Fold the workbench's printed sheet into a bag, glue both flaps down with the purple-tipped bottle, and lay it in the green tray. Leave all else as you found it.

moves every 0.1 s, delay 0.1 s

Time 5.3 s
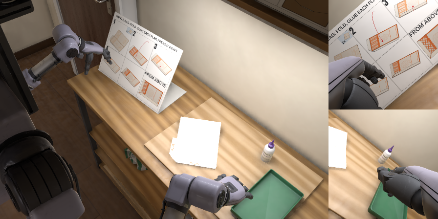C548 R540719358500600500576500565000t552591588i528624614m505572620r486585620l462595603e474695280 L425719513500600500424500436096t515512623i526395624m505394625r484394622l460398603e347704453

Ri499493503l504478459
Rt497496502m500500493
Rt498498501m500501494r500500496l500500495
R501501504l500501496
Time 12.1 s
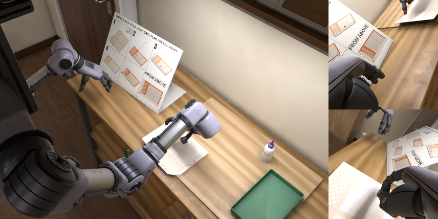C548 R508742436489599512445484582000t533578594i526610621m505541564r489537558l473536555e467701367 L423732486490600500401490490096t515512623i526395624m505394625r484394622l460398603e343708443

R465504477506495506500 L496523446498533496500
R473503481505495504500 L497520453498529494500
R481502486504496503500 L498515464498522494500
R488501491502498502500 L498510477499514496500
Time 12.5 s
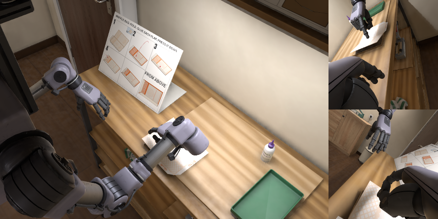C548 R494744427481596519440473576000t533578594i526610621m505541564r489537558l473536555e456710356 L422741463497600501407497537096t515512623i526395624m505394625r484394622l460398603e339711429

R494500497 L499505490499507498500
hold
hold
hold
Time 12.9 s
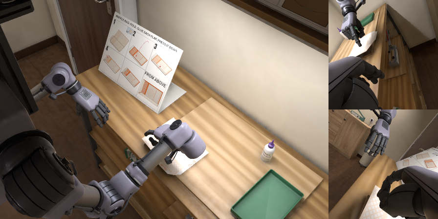C548 R491744425480596520440472575000t533578594i526610621m505541564r489537558l473536555e453711354 L421743459500600500411500545096t515512623i526395624m505394625r484394622l460398603e338711425

B501500499
B506500490
L501500500 B517500475
B529499458
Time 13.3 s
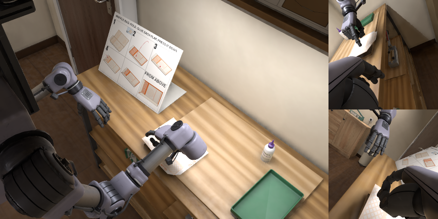C548 R493744424480596520442472576000t533578594i526610621m505541564r489537558l473536555e454711354 L424743459500600500412500547096t515512623i526395624m505394625r484394622l460398603e340711427

B537498445
B542497437
B543498436
B539498441
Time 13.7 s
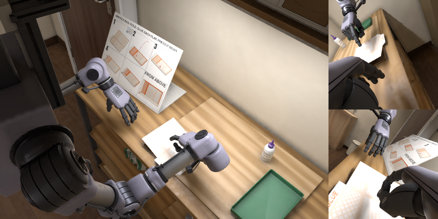C548 R517744416484596524455472585000t533578594i526610621m505541564r489537558l473536555e464711353 L455743463500600500421500561096t515512623i526395624m505394625r484394622l460398603e363712443

B534498449
B524499464
B512500481
hold
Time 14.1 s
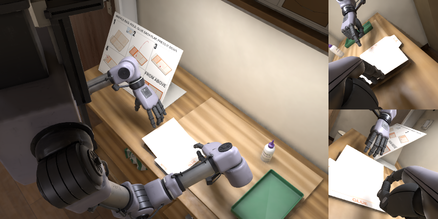C548 R535743407488596526468472590000t533578594i526610621m505541564r489537558l473536555e474711351 L480743461500600500430500572096t515512623i526395624m505394625r484394622l460398603e389712455

hold
hold
hold
hold
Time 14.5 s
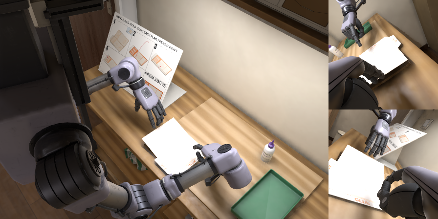C548 R534744406488596526468472590000t533578594i526610621m505541564r489537558l473536555e475711351 L479743461500600500430500572096t515512623i526395624m505394625r484394622l460398603e390712456

hold
hold
Lt507496501i500497499m500499500
Lt537474501i501491496m500491499r500496499
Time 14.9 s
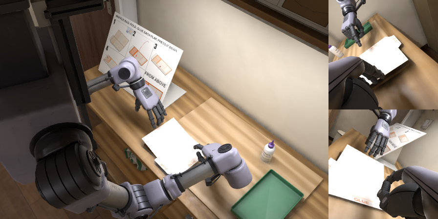C548 R534744406488596526468472590000t533578594i526610621m505541564r489537558l473536555e475711351 L479743461500600500430500572096t515512623i526395624m505394625r484394622l460398603e390711456

Lt558443487i503475486m500478495r499486495l499495497
Lt552417467i504468477m500461482r497472485l498490493
Lt512410453i503471477m500464479r497469480l496483486
Lt487436463i502482482m500480487l496483484
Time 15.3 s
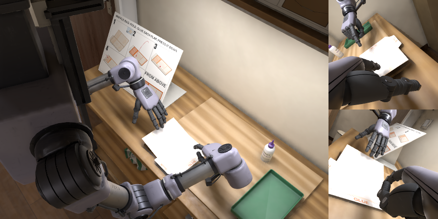C548 R534744406488596526468472590000t533578594i526610621m505541564r489537558l473536555e475711351 L479743461500600500430500572066t579447604i529369610m505363616r482373613l459391599e390711456

Li501493492m500491492r499488488l498490489
Li500497496m500496496
Lt492495497i500497497r500497497l500500499
R500503500 L502500501l500500499
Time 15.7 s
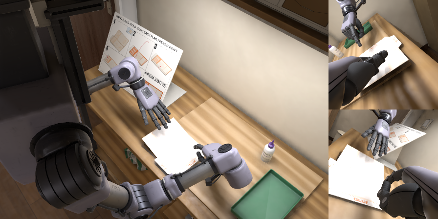C548 R534744406488596526468472590000t533578594i526610621m505541564r489537558l473536555e475711351 L479743461500600500430500572031t561399576i530360601m505348603r480356598l456380588e390711456

R499509500 L505501502l500500499
R498516500501501501500 L509501503500501500500i500499498l499497496
R498522499501502501500 L513502505500502500500
R498522499 L516503507500502500500
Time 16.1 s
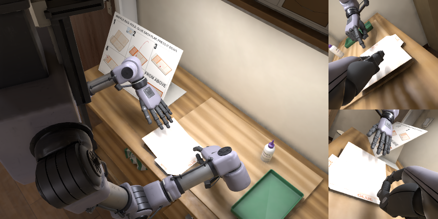C548 R533749406487596526469471590000t533578594i526610621m505541564r489537558l473536555e474711350 L482743462500600500431500572029t556397574i530358599m505347602r480355598l457381590e392712456

R499517500501501500500 L516502507500502500500i500499499
R499512500 L513502506501502500500i500499499
R499509499 L510502504i500499498
R500505500 L505501502i500498497
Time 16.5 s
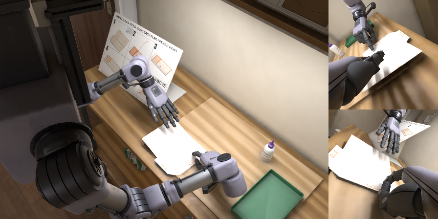C548 R533756406487595527470470591000t533578594i526610621m505541564r489537558l473536555e474712349 L488745465500600500433500574029t556396574i530359600m505347602r480355598l456380588e401714456

hold
L500500500
hold
hold
R502501499
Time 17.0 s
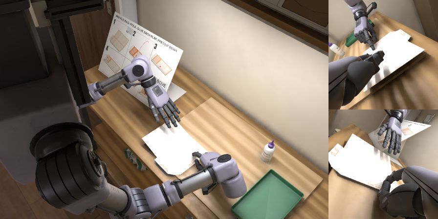C548 R533757406487595528470470590000t533578594i527611621m505541564r489537558l473536555e474712349 L489745465500600500433500574030t556396574i530357597m505347602r480355598l456380588e403714455

R506501496
R512501493i500498501
R518500490
R521500489
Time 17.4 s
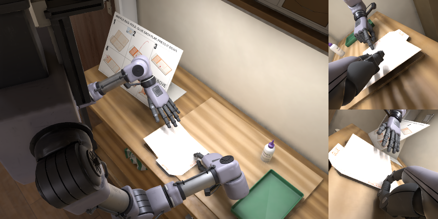C548 R536757405487595528470469590000t533578594i527612620m505541564r489537558l473536555e476711347 L489745465500600500433499574030t556396574i530357597m505347602r480355598l456380588e403714455

R523501488i500496502
R522501488
R521500489
R518500490i499495502
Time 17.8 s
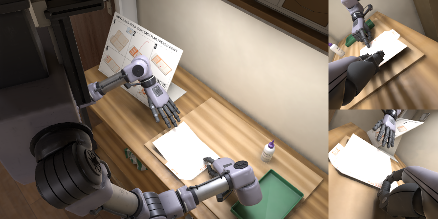C548 R545757400487595528470469590000t533578594i527612621m505541564r489537558l473536555e486709343 L489745465500600500433500574030t556396574i530357597m505347602r480355598l456380588e403714455

R513501493
R507501496i499495501
hold
hold
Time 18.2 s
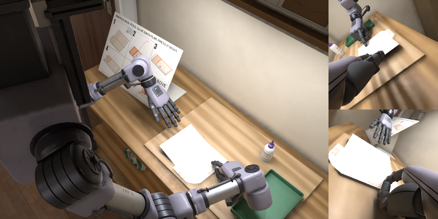C548 R551757397487595528470469590000t533578594i527611621m505541564r489537558l473536555e492706342 L489745465500600500433500574030t556396574i530357597m505347602r480355598l456380588e403714455

L500501500
R500502499i500495502 L500506500
R500503500 L500512499
R500503500 L500519499
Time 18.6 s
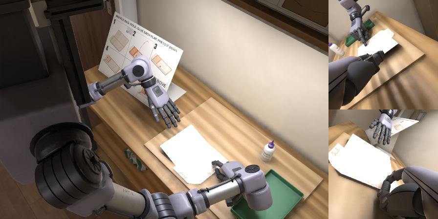C548 R551757397487595528470469590000t533578594i527611621m505541564r489537558l473536555e492706341 L489746465500600500433500574030t556396574i530357597m505347602r480355598l456380588e403714455

L501523499
L501519500
Ri499493503 L501512499
R499502500 L504506495
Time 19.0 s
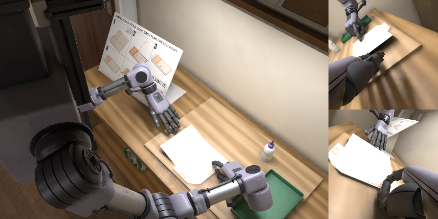C548 R551757396487595528470469590000t533578594i527612620m505541564r489537558l473536555e492706341 L489754465500600500433500574030t556397574i530357597m505347602r480355598l456380588e403715452

Ri499492503 L508502490
L510500488
L510497489
L511490493499501498500
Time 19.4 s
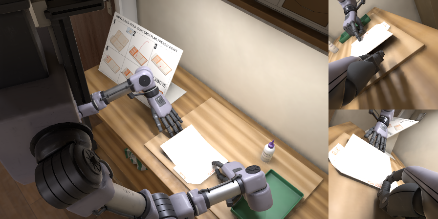C548 R551757396487595529470469590000t533578594i527611621m505541564r489537558l473536555e492706341 L492756461500600500433500574030t556397574i530357597m505347602r480355598l456380588e407716446

Ri499492503 L513483497499503497500
L515480496499504496500
Ri499491503 L520479491499504496500l500500499
Ri499492502 L523482486499504497500
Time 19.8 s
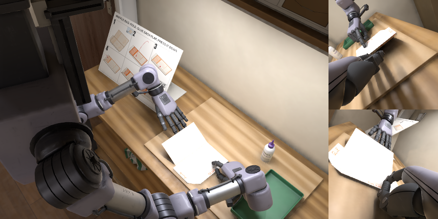C548 R551757397487595529470469590000t533578594i527611621m505541564r489537558l473536555e492706341 L498750459504600499436503577030t556397574i530357597m505347602r480355598l456379587e413717444

L526486484498504496500
Ri499492502 L527493482498504496500l499497496
L527500482499504497500
L527506482499504496500
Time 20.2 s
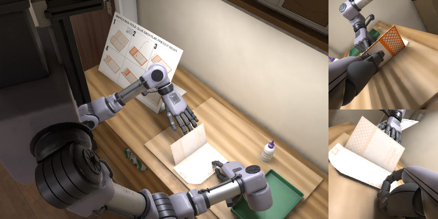C548 R551757397487595529470469590000t533578594i527611621m505541564r489537558l473536555e492706341 L509744452509600496441508580030t556397574i530357597m505347602r480355598l457381590e425716438

Ri499491503 L524512485499503496500m500499499
L520516490499503496500
L517516493499504496500
L515515496499504496500
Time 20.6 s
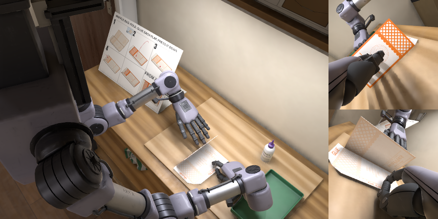C548 R551757397487595529470469590000t533578594i526610621m505541564r489537558l473536555e492706341 L520748446514599494446513583030t556397574i530357597m505346601r480355598l456380588e434714433

L513515498499503496500
L509511498499502498500
R499502499 L504508497
R500497497 L502505497m500501501
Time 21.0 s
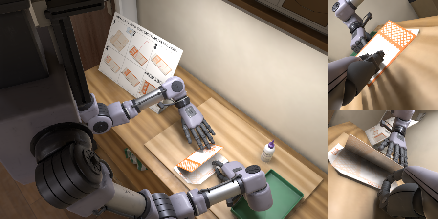C548 R551757397487595529470469590000t533578594i526610621m505541564r489537558l473536555e492706341 L526754444518598491451517586030t556397574i530357597m505346601r480355598l456380588e437713434

R502492494i499492503 L501504498
R507488489 L502505498
R511485485i500499501 L502506497
R514481481i501506498 L502507497
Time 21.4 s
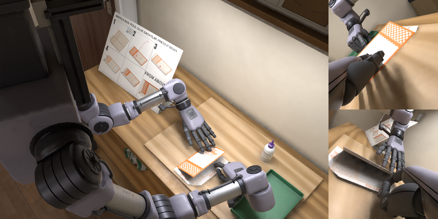C548 R553754394487595528470470590000t533578594i526602624m505541564r489537558l473536555e493706340 L527757443518598491451517586030t556397574i530357597m505346601r480355598l456380588e438713433

R514479479i501507497 L502508497
R512476481i501506498 L502509497
R509475485 L502509498
R506478491 L501509499
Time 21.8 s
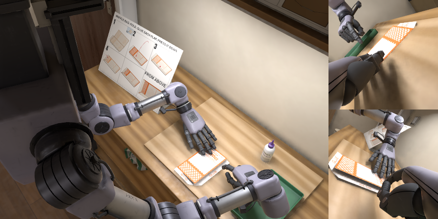C548 R558744385487595527470470591000t533578594i526609622m505541564r489537558l473536555e497704333 L528760442518598491451517586030t556397574i530357597m505346602r480355598l456380588e439713433

R504483496 L500509500
R501491498 L499507500501500500500
Lm500503504
Li500503504
